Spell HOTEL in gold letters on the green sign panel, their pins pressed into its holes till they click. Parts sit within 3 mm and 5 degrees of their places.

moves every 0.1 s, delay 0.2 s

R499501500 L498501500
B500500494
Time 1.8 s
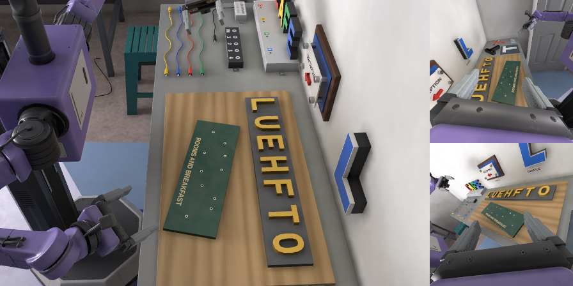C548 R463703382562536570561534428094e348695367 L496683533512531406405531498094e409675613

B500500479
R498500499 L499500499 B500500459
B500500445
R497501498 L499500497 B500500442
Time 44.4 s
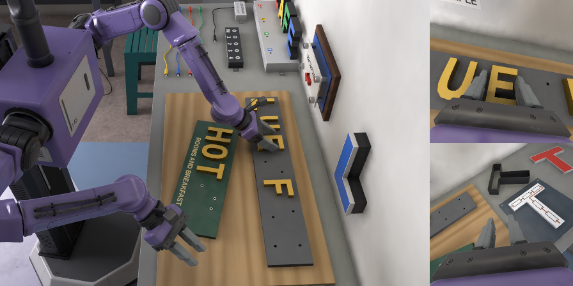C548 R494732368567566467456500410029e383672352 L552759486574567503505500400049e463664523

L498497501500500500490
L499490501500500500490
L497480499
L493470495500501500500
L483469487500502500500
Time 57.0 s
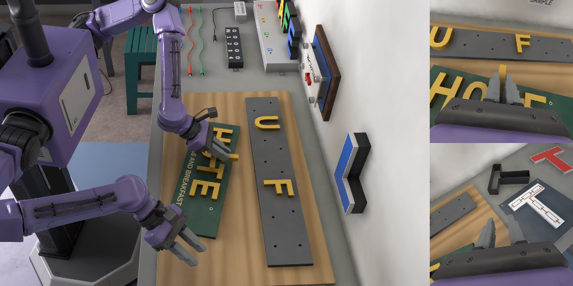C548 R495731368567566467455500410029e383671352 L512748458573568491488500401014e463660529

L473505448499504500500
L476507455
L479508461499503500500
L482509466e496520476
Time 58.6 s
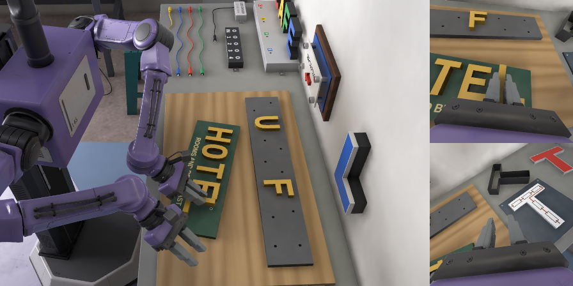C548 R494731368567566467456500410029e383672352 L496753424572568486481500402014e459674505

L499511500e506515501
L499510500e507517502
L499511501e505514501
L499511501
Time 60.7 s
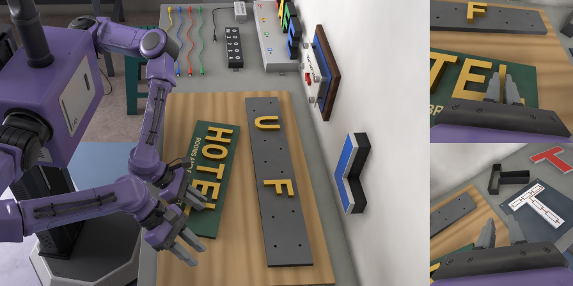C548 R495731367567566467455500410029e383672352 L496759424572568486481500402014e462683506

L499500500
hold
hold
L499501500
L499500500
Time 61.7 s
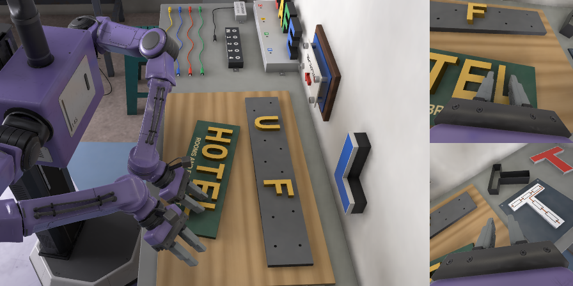C548 R494731367567566467456500410029e383672352 L496758423572568486481500402035e462682506

L487455525
L483457533
L482460536
L483466534
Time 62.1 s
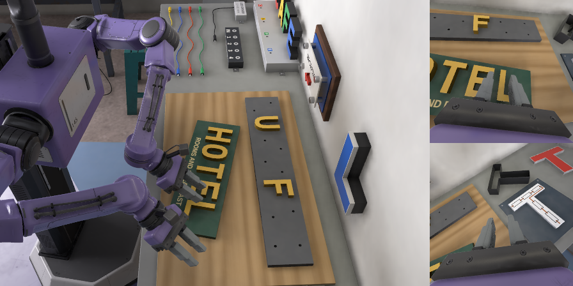C548 R495732367567566467456500410029e383672352 L495749426572568486481500402035e463675511

L485472529
L488479523
L491485518
L494490512
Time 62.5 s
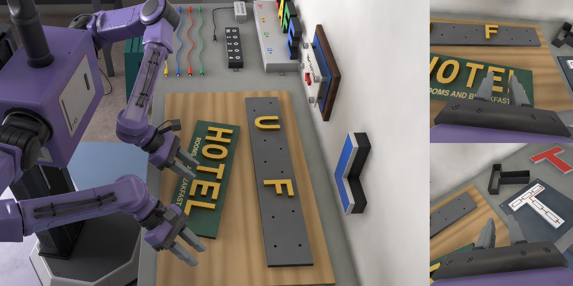C548 R494731368567566467456500410029e383672352 L489736437572568485481500402035e463665521

hold
hold
hold
L499500501
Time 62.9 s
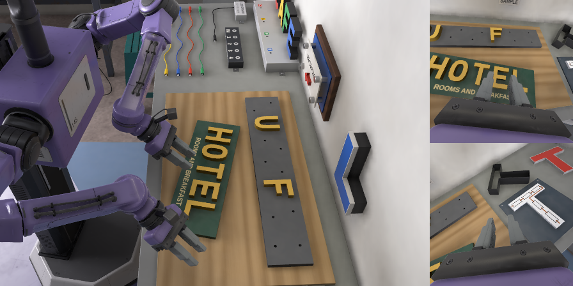C548 R494731368567566467456500410029e383672352 L487732441572568486481500402035e462662525

hold
hold
hold
hold
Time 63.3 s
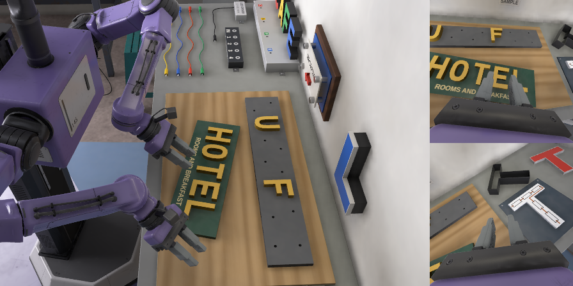C548 R494731367567566467456500410029e383672352 L487732441572568486481500402035e462662525

hold
hold
hold
hold
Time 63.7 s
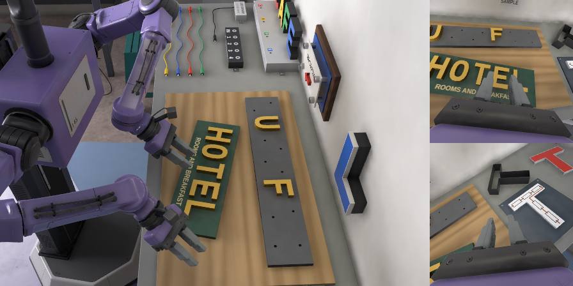C548 R494731368567566467456500410029e383672352 L487731442572568486481500402035e462662525

done
